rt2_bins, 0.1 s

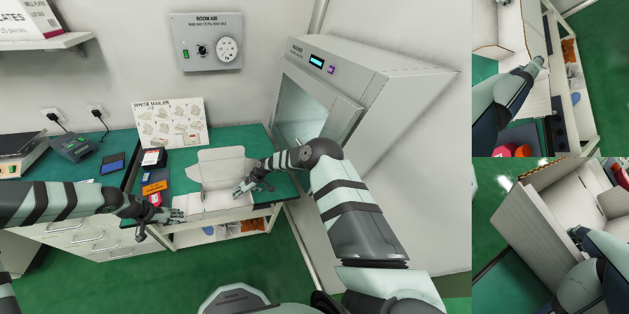R 528 -147 804, 2 -19 -98, -2 98 -19, 81, tips 13 -31 89, 18 110 90, 3 111 91, -10 111 88. L 407 233 861, -20 30 -93, -53 77 36, 26, tips 47 -87 63, 22 -120 82, 4 -131 84, -15 -122 81. Base. Camera 130 -13 1492, 69 -12 -71, -17 -99 0

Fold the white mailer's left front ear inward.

0 128 128 128 128 128 128 0 128 128 128 128 128 128 128 128 128 128 128 128 123 122 125 126 126 127 174 128 128 128 128 128 128 128 128 128 128 128 128 128 128 128
